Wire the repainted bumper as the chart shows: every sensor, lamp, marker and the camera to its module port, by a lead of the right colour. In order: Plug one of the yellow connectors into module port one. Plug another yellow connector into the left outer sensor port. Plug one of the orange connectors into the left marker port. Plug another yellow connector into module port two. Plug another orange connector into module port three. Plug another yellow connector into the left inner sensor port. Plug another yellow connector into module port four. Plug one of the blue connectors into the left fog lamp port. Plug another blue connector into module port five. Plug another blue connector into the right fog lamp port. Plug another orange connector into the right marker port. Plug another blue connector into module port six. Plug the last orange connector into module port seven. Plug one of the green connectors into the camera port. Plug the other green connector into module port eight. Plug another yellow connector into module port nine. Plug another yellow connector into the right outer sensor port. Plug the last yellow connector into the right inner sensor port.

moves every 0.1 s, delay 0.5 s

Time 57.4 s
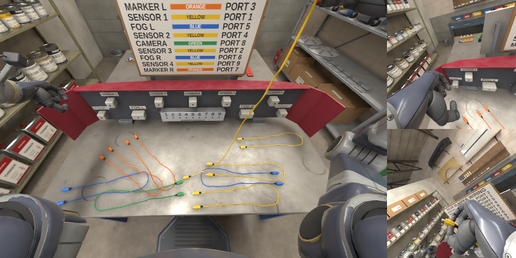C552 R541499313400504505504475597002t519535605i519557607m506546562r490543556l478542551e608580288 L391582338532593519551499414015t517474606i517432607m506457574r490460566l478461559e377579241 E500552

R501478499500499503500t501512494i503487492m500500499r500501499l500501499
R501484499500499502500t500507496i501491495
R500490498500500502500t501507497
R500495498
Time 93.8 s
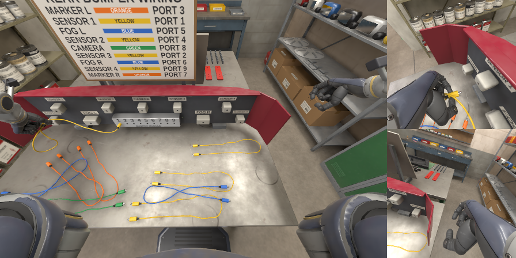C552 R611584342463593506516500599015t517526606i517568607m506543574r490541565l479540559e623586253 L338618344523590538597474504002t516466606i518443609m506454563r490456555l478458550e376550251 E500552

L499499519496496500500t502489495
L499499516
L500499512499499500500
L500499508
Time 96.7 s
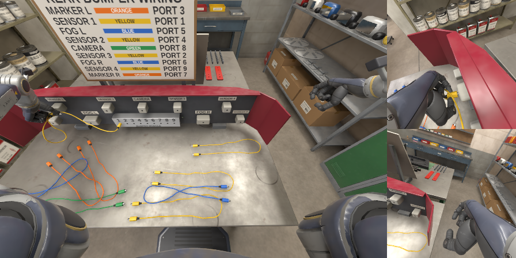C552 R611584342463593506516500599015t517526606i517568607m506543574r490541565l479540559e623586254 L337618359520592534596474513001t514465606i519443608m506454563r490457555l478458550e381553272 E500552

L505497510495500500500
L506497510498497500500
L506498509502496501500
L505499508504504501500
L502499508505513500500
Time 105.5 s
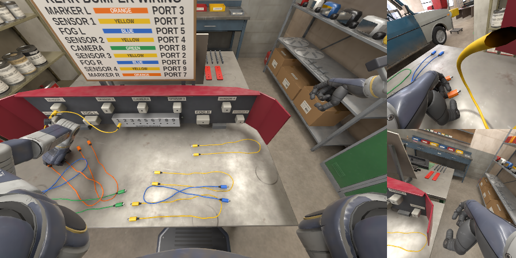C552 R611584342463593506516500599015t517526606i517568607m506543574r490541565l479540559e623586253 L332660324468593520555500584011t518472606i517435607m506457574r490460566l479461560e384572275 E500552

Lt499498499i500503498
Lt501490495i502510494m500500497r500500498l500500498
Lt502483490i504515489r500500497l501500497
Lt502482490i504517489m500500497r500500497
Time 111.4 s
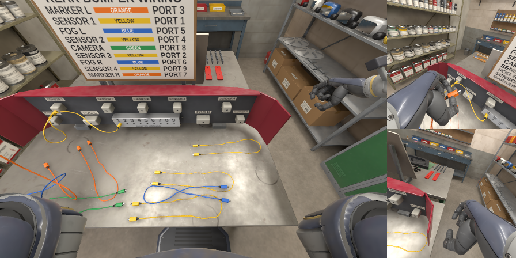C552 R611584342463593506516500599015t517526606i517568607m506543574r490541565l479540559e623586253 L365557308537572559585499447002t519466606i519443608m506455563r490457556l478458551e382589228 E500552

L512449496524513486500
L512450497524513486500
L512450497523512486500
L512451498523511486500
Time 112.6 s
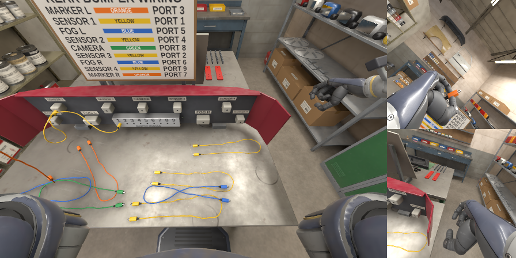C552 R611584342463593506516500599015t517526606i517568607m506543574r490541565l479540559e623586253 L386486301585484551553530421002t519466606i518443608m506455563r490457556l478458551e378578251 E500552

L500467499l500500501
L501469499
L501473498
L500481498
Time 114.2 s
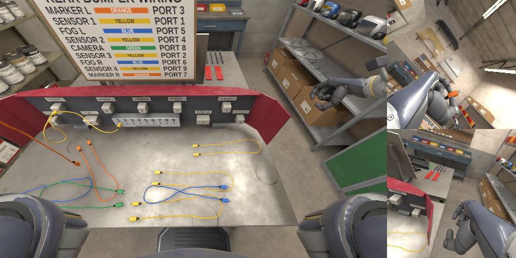C552 R611584342463593506516500599015t517526606i517568607m506543574r490541565l479540559e623586253 L386453301585475546552532421002t519466606i519443608m506455562r490457555l477458551e376551253 E500552

hold
hold
hold
hold
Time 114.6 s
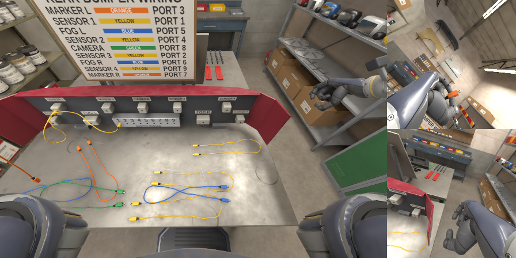C552 R611584342463593506516500599015t517526606i517568607m506543574r490541565l479540559e623586253 L386453301585475546552532421002t519466606i519443608m506455562r490457555l477458551e376551253 E500552

hold
hold
hold
hold
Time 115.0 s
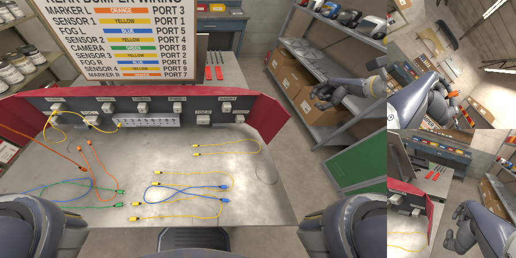C552 R611584342463593506516500599015t517526606i517568607m506543574r490541565l479540559e623586253 L386453301585475546552532421003t519466606i519443608m506455562r490457555l477458551e376551253 E500552

hold
hold
hold
hold
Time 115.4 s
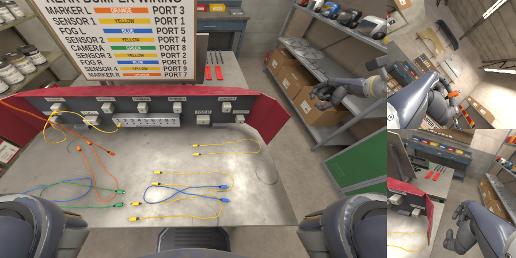C552 R611584342463593506516500599015t517526606i517568607m506543574r490541565l479540559e623586253 L386453301585475546552532421003t519466606i519443608m506455562r490457555l477458551e376551253 E500552

hold
hold
hold
hold
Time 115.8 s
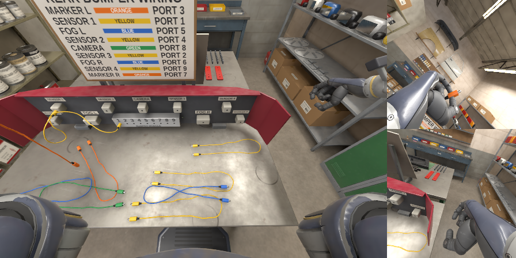C552 R611584342463593506516500599015t517526606i517568607m506543574r490541565l479540559e623586253 L386453301585475546552532421002t519466606i519443608m506455562r490457555l477458551e376551253 E500552

hold
hold
hold
hold
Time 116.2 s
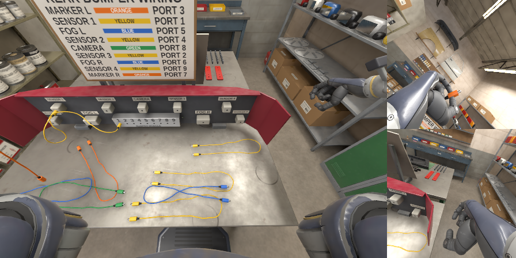C552 R611584342463593506516500599015t517526606i517568607m506543574r490541565l479540559e623586253 L386453301585475546552532421002t519466606i519443608m506455562r490457555l477458551e376551253 E500552

hold
hold
hold
hold
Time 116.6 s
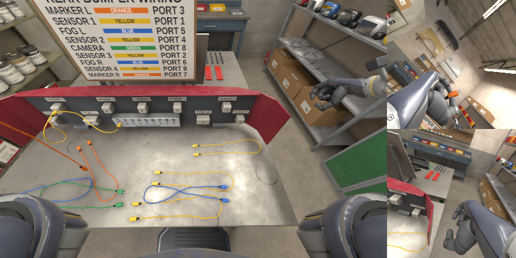C552 R611584342463593506516500599015t517526606i517568607m506543574r490541565l479540559e623586253 L386453301585475546552532421003t519466606i519443608m506455562r490457555l477458551e376551253 E500552

hold
hold
hold
hold
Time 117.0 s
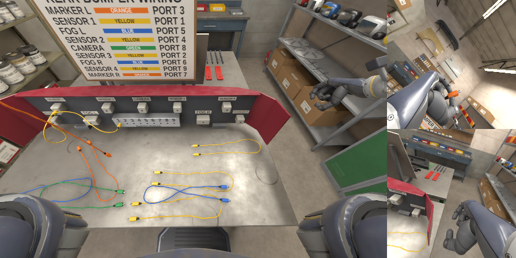C552 R611584342463593506516500599015t517526606i517568607m506543574r490541565l479540559e623586253 L386453301585475546552532421003t519466606i519443608m506455562r490457555l477458551e376551253 E500552

hold
hold
hold
hold
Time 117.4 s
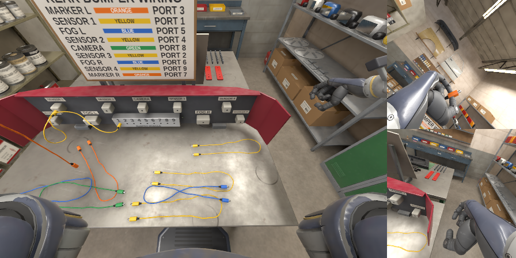C552 R611584342463593506516500599015t517526606i517568607m506543574r490541565l479540559e623586253 L386453301585475546552532421002t519466606i519443608m506455562r490457555l477458551e376551253 E500552

hold
B499504500
B498514500
L498500497 B496526500
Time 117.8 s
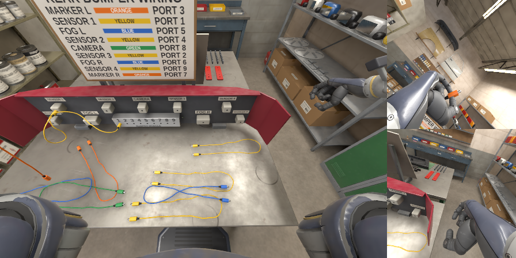C552 R611584342463593506516500599015t517526606i517568607m506543574r490541565l479540559e623586253 L386453301585475546552532421002t519466606i519443608m506455562r490457555l477458551e376551253 E500552

B494538500
B492548501
B490555501
B490559500
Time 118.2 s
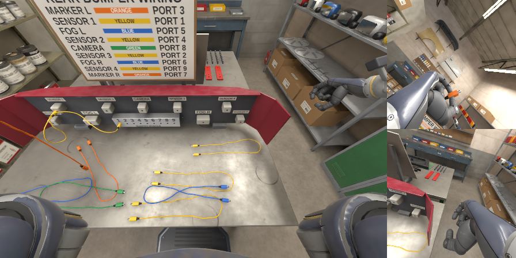C552 R611584342463593506516500599015t517526606i517568607m506543574r490541565l479540559e623586253 L386453301585475546552532421002t519466606i519443608m506455562r490457555l477458551e375551253 E500552

B490560500
B490558500
B491554501
B492548501
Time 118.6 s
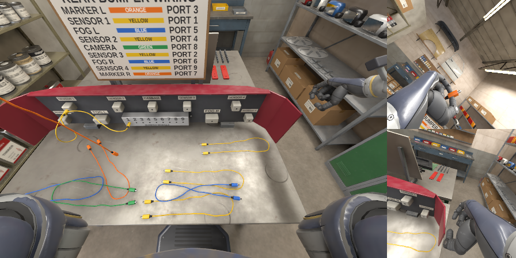C552 R610584342462592506516500599015t517526606i517568607m506543574r490541565l479540559e622586253 L386453301585475546552532421003t519466606i519443608m506455562r490457555l477458551e375551253 E500552

B493539500
B495528500
B497515500
hold
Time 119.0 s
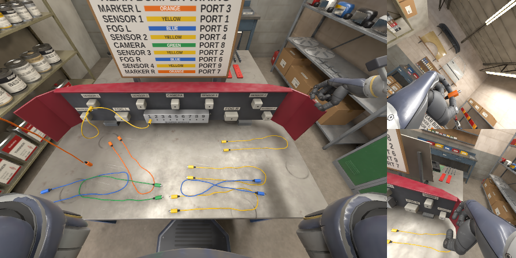C552 R611584342463593506516500599015t517526606i517568607m506543574r490541565l479540559e624586253 L386453301585475546552532421002t519466606i519443608m506455562r490457555l477458551e376551253 E500552

hold
hold
hold
Lt499493496i502510494m500500501
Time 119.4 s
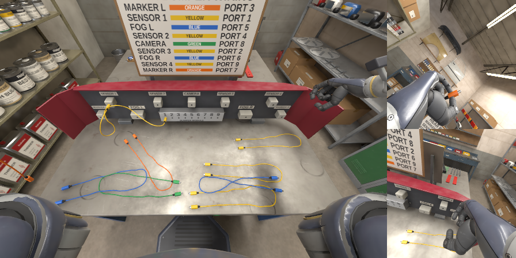C552 R612583342463593506516500599015t517526606i517568607m506543574r490541565l479540559e625586254 L386453301585475546553532421002t519466606i519443608m506455562r490457555l477458551e378551254 E500552

hold
hold
hold
hold
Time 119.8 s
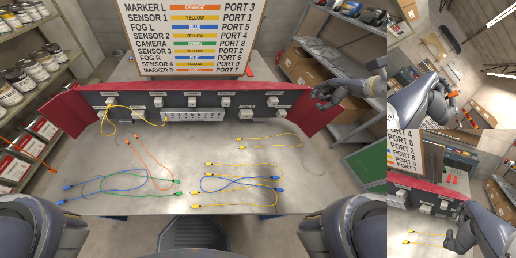C552 R611584342462592506516500599015t517526606i517568607m506543574r490541565l479540559e622586253 L387452301585476546552532421002t519466606i519443608m506455562r490457555l477458551e375551253 E500552

hold
hold
hold
hold
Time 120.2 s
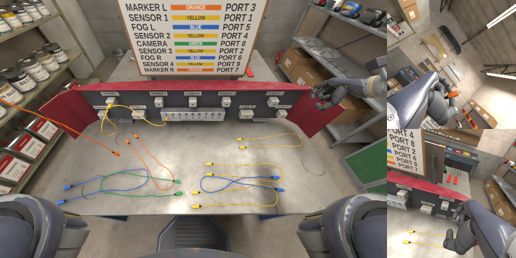C552 R611584342463593506516500599015t517526606i517568607m506543574r490541565l479540559e624586253 L386453301585475546552532421002t518466606i519443608m506455563r490457555l477458551e376551253 E500552

hold
hold
hold
hold
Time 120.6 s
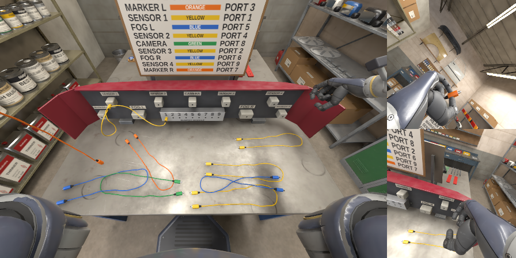C552 R611584342463593506516500599015t517526606i517568607m506543574r490541565l479540559e623586253 L386453301585475546552532421002t518466606i519443608m506455563r490457555l477458551e376551253 E500552

hold
hold
hold
hold
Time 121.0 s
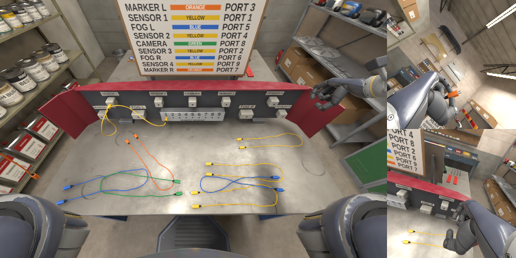C552 R611584342463593506516500599015t517526606i517568607m506543574r490541565l479540559e623586253 L386453301585475546552532421002t518466606i519443608m506455563r490457555l477458551e376551253 E500552

hold
hold
hold
hold
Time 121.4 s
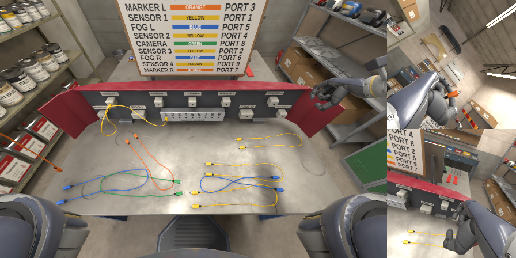C552 R611584342463593506516500599015t517526606i517568607m506543574r490541565l479540559e623586253 L386453301585475546552532421002t518466606i519443608m506455563r490457555l477458551e376551253 E500552

hold
hold
hold
hold
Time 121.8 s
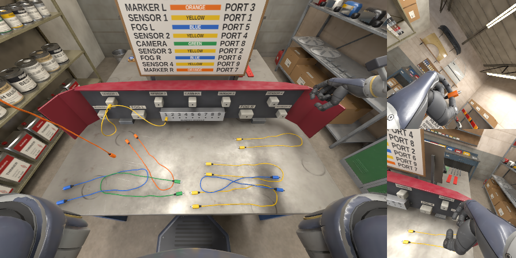C552 R611584342463593506516500599015t517526606i517568607m506543574r490541565l479540559e623586253 L386453301585475546552532421002t518466606i519443608m506455563r490457555l477458551e376551253 E500552

hold
hold
hold
hold
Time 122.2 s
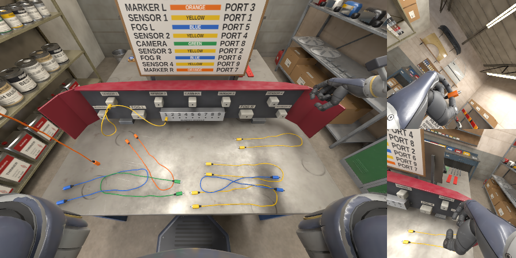C552 R611584342463593506516500599015t517526606i517568607m506543574r490541565l479540559e623586253 L386453301585475546552532421002t518466606i519443608m506455563r490457555l477458551e376551253 E500552

Lt501493497
hold
hold
hold
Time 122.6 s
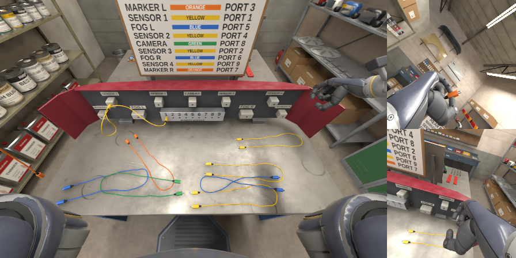C552 R611584342463593506516500599015t517526606i517568607m506543574r490541565l479540559e623586253 L386453301585475546552532421002t518466606i519442608m506455563r490457555l477458551e376551253 E500552

hold
hold
hold
hold
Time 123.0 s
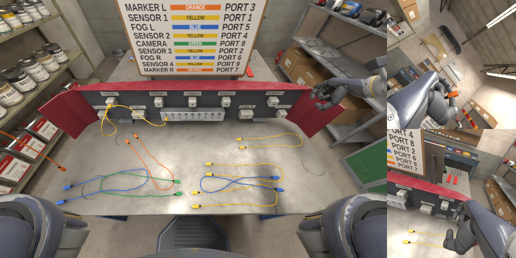C552 R611584342463593506516500599015t517526606i517568607m506543574r490541565l479540559e623586253 L386453301585475546552532421003t518466606i519443608m506455563r490457555l477458551e376551253 E500552

hold
hold
hold
hold
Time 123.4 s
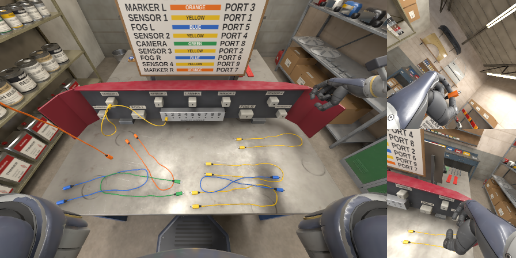C552 R611584342463593506516500599015t517526606i517568607m506543574r490541565l479540559e623586253 L386453301585475546552532421003t518466606i519443608m506455563r490457555l477458551e376551253 E500552

Le501499506
Le504499518
Le506499524
Le507497524
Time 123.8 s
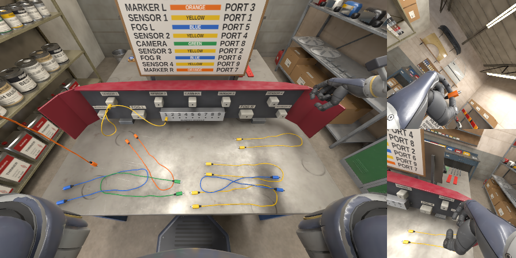C552 R611584342463593506516500599015t517526606i517568607m506543574r490541565l479540559e623586253 L386453301585475546552532421003t518467606i519443608m506455563r490457555l477458551e376551253 E500552

L514499499500503500500e507498522
L540499499500508500500e507504521
L561498499500512500500t501492496e508506522
L568499500500514501500e510505524
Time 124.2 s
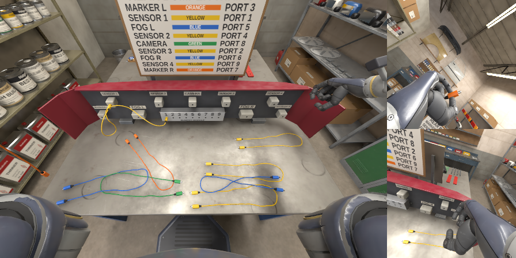C552 R611584342463593506516500599015t517526606i517568607m506543574r490541565l479540559e623586254 L386453301585475546552532421003t518467606i519443608m506455563r490457555l477458551e377551257 E500552

L569500500500515501500e512503526
L568500500500515500500e512501524
L567500500500514500500t501491496e514501525
L567500499500514500500t501489494i502512492e517497526
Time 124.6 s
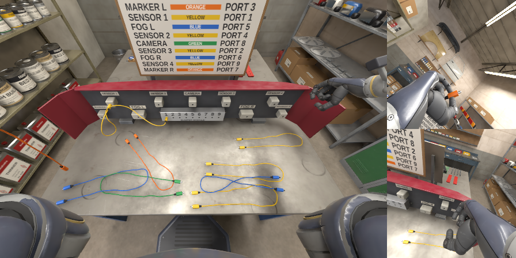C552 R611584342463593506516500599015t517526606i517568607m506543574r490541565l479540559e623586253 L391453301586475544550532419003t518467606i519443608m506455563r490457555l477458551e380551266 E500552

L567500499500514501500t501489495e518495525
L567500500500514501500t501491496i500510494e521493526
L567500500500514500500t503489495i497512493e524493527
L567501500500514500500t504487493i498513491e527493527
